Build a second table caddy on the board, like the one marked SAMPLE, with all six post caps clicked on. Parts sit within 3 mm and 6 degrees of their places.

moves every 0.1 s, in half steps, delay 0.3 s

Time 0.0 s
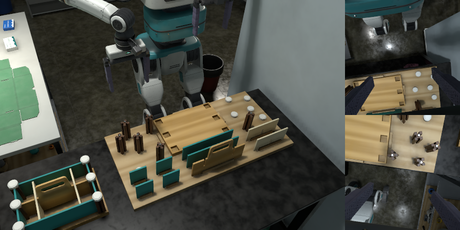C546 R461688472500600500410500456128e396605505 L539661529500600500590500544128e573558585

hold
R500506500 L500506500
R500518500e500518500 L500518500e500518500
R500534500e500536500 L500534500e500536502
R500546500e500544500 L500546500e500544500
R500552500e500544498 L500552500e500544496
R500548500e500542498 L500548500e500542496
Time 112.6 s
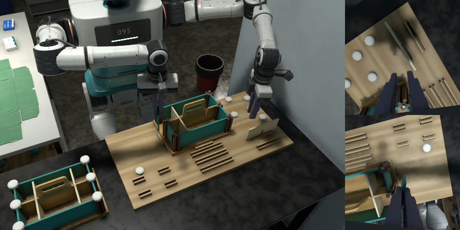C546 R490697443500600500401500489005e417627428 L582711460500600500508500400022e580636534

R507518544502472500500 L556518509500470498500e500506496
R506522532500480500500 L544518507500478498500e500506496
R504522518500490500500 L528516502498486498500
R500518506 L514514502
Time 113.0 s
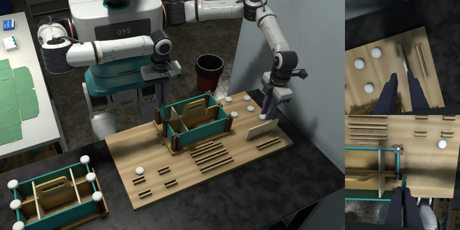C546 R492697456500600500407500463005e422627430 L597715462499600500533501406022e580637534

R500512500 L506510500500498500500
hold
R500502500 L498502500
hold
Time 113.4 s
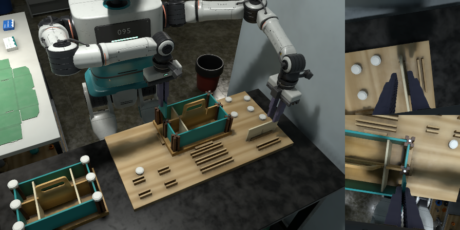C546 R493702461500600500411500454005e424629431 L604719463500600500544500410022e580639534

L500500500
hold
hold
R500502500
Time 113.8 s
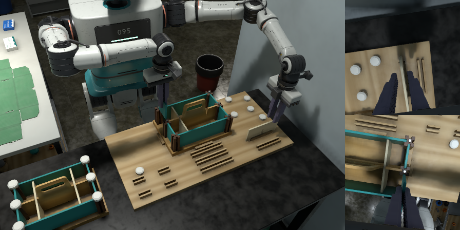C546 R493702461500600500411500455005e424630431 L604719463500600500545500411022e580639533

R500506500
R500510500
R500512500
R500512500
R500508498
hold
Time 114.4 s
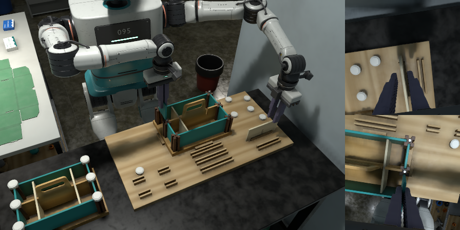C546 R493704461500600500411500455005e424631431 L604719463500600500545500411022e580639533

hold
hold
R500508500 L500504500
R500518500 L500512500
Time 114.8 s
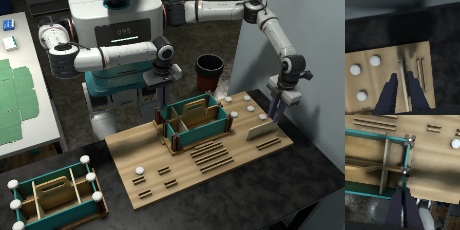C546 R493705460500600500411500455005e424631431 L604719463500600500545500410022e580639533

R500532502 L500522500
R500544502e506514500 L500530500
R500552500 L500530500
R500550500 L500528500
R500542500 L500522500
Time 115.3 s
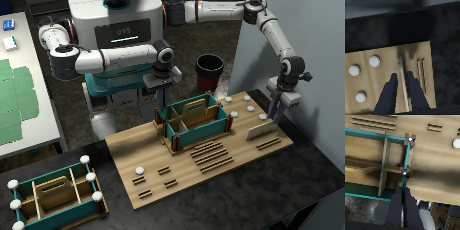C546 R493709461500600500411500455005e425633430 L604722463500600500545500411022e580640533

R500534500 L500518500
R502522500 L500512500
R500514500 L500506500
L500502500
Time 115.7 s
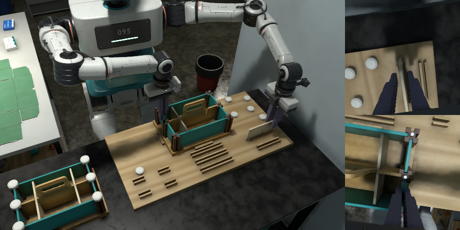C546 R493720460500600500411500455005e426638430 L604728463500600500545500410022e580642532

hold
hold
R500500500500500500517 L500500500500500500478
hold
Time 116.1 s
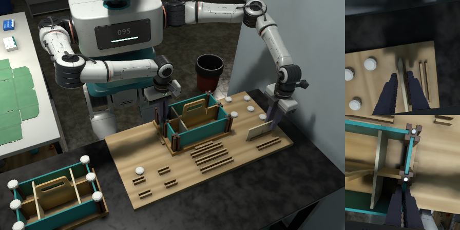C546 R493724461500600500411500455005e426640430 L604730463500600500545500411022e580642532

hold
hold
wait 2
R500492500 L500492500
R500478500 L500480500
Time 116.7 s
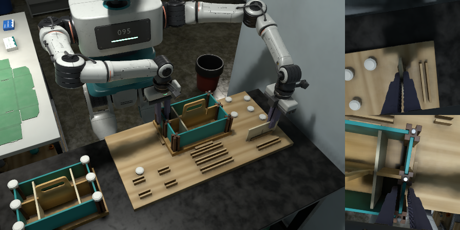C546 R493724461500600500411500455022e426640430 L604730463500600500545500410005e580642532

R498456492500500500526 L500456500
R492432480500502500500 L498428500
R485432460500506500500 L490412500500508500500
R475454434500510500500 L476406500500518500500e496466514
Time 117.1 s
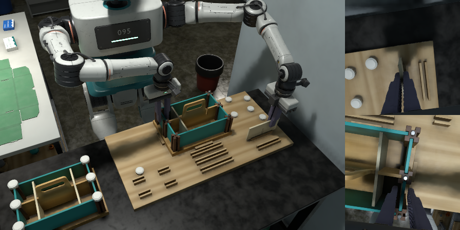C546 R493720460500600500411500455022e426639430 L604727463500600500545500411005e580642532

R469486416500514502500 L464416500502526500500
R465512408500514502500 L454434499502532500500
R465532406500514500500 L452452499502534500500
R465544408500514500500 L452462501500536502500
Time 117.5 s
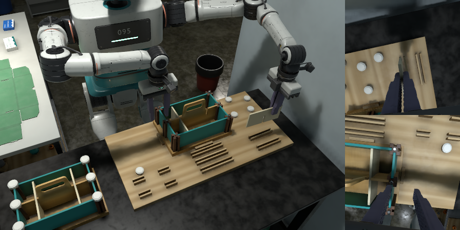C546 R489708449501600500408500460048e419633428 L601707463500600499536499407005e580637535

R467550412500514500500 L450470499500536502500
R469556414498514500500 L452476499500536500500
R471556422498512500500 L452480499502536500500
R475552432498510500500 L450484499502534502500
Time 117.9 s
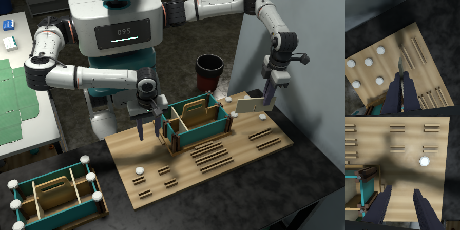C546 R481716429500600501405500470048e408637424 L590697463500600499510499401005e580633538

R483542450498508500500 L450488499500534502500
R488532470 L452490499500536502500
R494518486498502500500 L452492501500536502500
R498510494 L450494499500536500500
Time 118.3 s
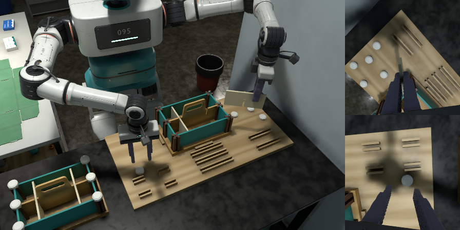C546 R475727413500600501402500478048e402644422 L579693463501600500483500401005e579632538

L450496499500536500500
R500502500500500500500 L452500499500536502500e496488492
L452504499500534502500
L450504499500534500500
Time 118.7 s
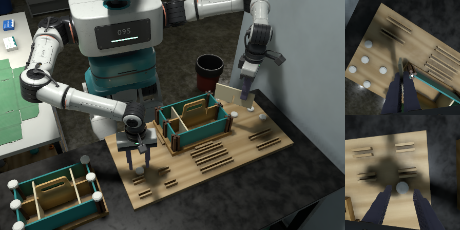C546 R474731410500600500402500480048e401647421 L568691463501600500456500410005e579631537

L450508501500536500500
L452510501500536502500
L452516499500534502500
L452522499500534500500
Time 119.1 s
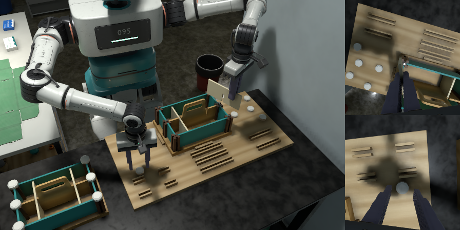C546 R474731410500600500402500480048e402647421 L557692463501600500434500425005e578629536

L456526499500532500500
L464532500500526502500
L476534500500518502500
L488528500500510500500
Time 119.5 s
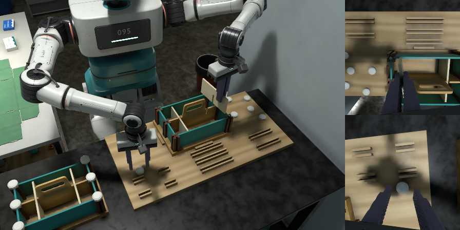C546 R474731410500600500402500480048e402647421 L547696463501600500416500445005e578629532

L496518500
L500510500
L500506500
hold
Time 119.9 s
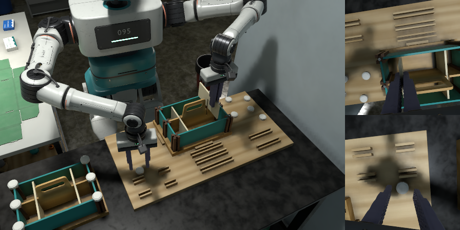C546 R474731410500600500402500480048e402647421 L542703463500600500410500456005e578631529

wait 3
L500502500
L500506500
L500510500
L500510500
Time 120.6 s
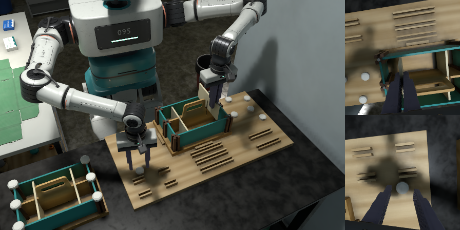C546 R474731410500600500402500480048e402647421 L542704463500600500410500456005e578631529

L500510500
L500508502
hold
L500500500
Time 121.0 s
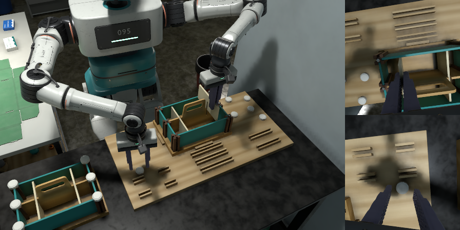C546 R474731410500600500402500480048e402647421 L542706463500600500410500455005e578632529

hold
hold
R500504500e502496500 L500506500
R500508500e504498500 L500516500
R500516500e504506500 L500532500
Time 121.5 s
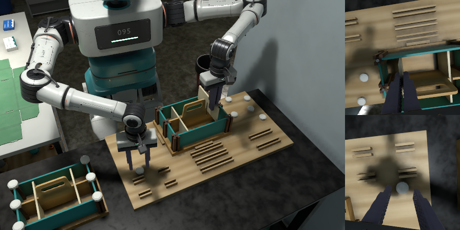C546 R474731410500600500402500480048e402647421 L542707463500600500410500455005e578632529

R500524500e504512500 L500546500
R500524500 L500550500e500510494
R500522500 L500550500
R500518500 L500542500
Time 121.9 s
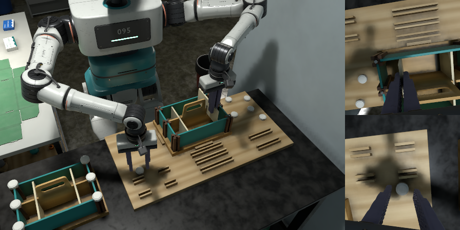C546 R474734410500600500402500480048e402647422 L542712463500600500410500455005e579633528

R500514500 L500534500
R500508500 L500522500
R500506502 L500512500
hold
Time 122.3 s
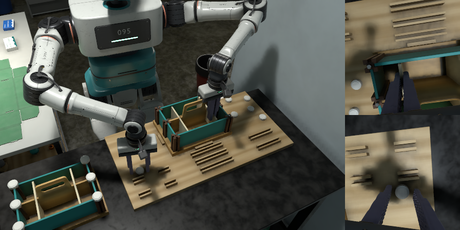C546 R474738410500600500402500480048e403650422 L542722463500600500410500456005e579636527

hold
L500500500
R500500500500500500460 L500500500500500500517
R500500498500500500460
R500500498500500500460
R500500500500500500460
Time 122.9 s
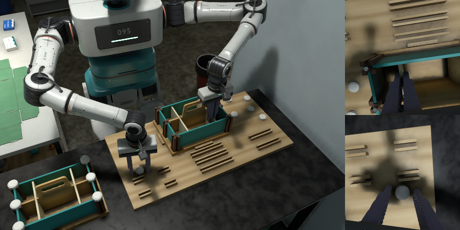C546 R474740410500600500402500480048e403651422 L542725463500600500410500456005e579637526

R500500502500500500490
R500500500500500500490
R502492500500500500490 L500492500
R504478504 L500478500
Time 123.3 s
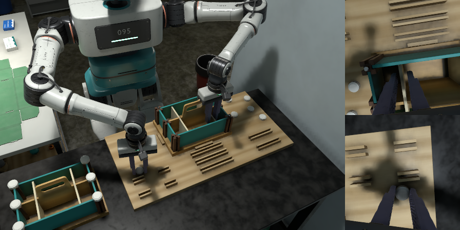C546 R474740410500600500402500480030e403651422 L542725463500600500410500455022e579637526

R516458512 L508456502500500500526
R532436524 L520434508
R546424535 L542430515
R553422543 L568446525
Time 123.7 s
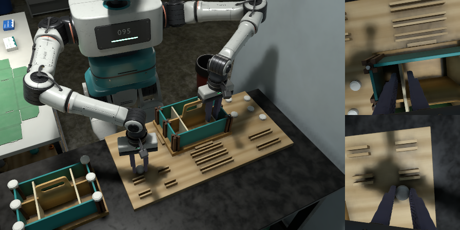C546 R475736410500600500402500480030e403650422 L542721463500600500410500456031e579637527

R559426547 L586470529
R563430549 L596494533
R567438551 L598514535
R569448553 L596526533e499518546
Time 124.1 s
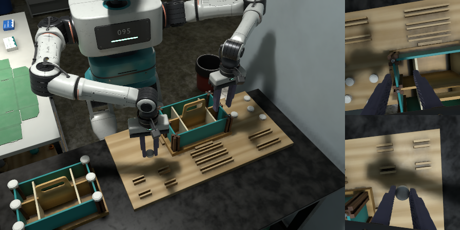C546 R485720418500600500402500480030e410642423 L554708467500600499410500456048e580635536

R563470549 L594532533
R551496541 L594536531
R536514528 L590546531
R518522512 L588550529
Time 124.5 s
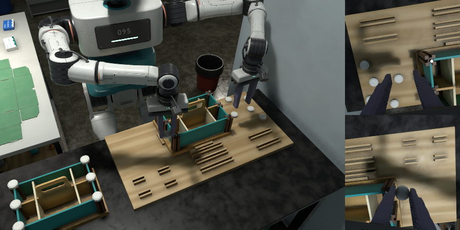C546 R500707430500600500402499480030e423636429 L575711474500600500410500456048e581641548

R506520502 L578550527
R500512498 L564550523
R500506500 L544544517
L520534508
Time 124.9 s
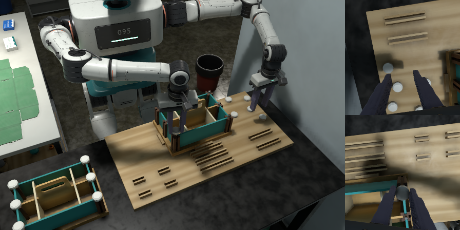C546 R506710435500600500402500480030e432637433 L595721481500600500410500456048e580645554

L504522500
L500510498
L500504498
L500502500
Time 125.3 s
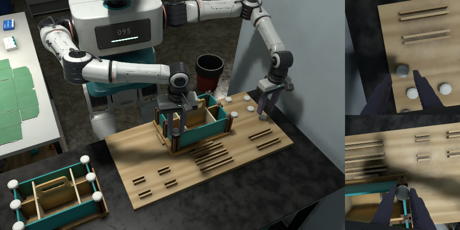C546 R506711435500600500402500480030e432638433 L602730484500600500410500456048e580647554

hold
hold
hold
R500502498
R500504498
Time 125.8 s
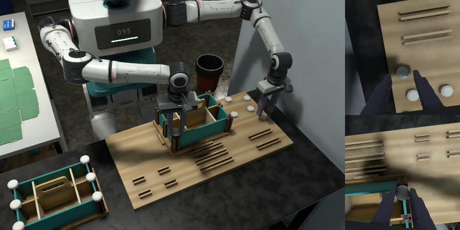C546 R506711435500600500402500480030e432638433 L602731484500600500410500456048e580647554

R500506498
R500508500
R500510500
R500510500
R500508500
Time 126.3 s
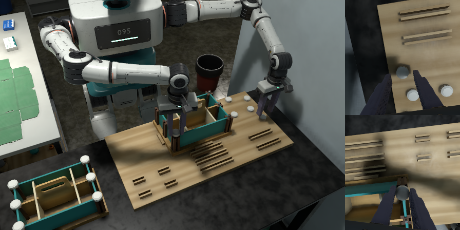C546 R506712434500600500402500480030e432639433 L602731484500600500410500455048e581647554

R500508500
R500510500
R500512500
R498516500
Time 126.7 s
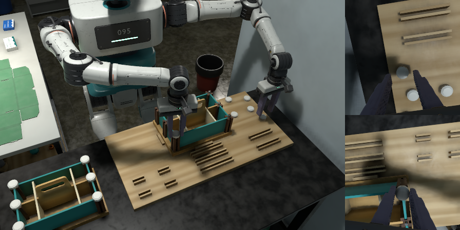C546 R506714434500600500402500480030e432640433 L602731484500600500410500455048e581647554

R498520500
R498522500
hold
hold
hold
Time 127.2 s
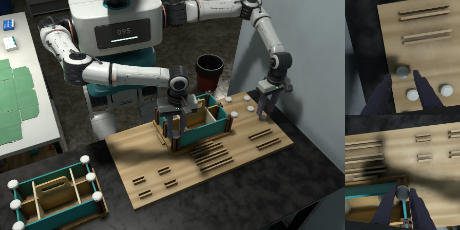C546 R506715434500600500402500480030e432640433 L602731484500600500410500455048e581647554

R498514500 L502512498
R500510500 L502524498
R500504500 L500532500
R498500502 L500532500
L500526500
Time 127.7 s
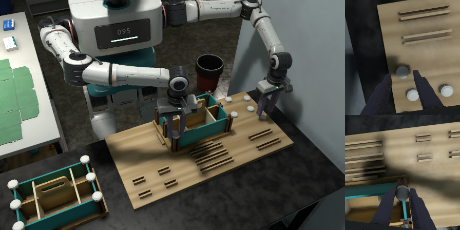C546 R506715434500600500402500480030e432640433 L602732484500600500410500456048e581647554

R500500500 L500516500
hold
hold
hold
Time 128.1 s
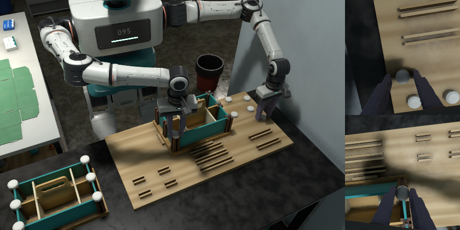C546 R506715434500600500402500480030e431640433 L603739484500600500410500455048e581648552

R500500500500500500518 L500500500500500500460
L500500500500500500460
L500500500500500500460
hold
L500500500500500500462
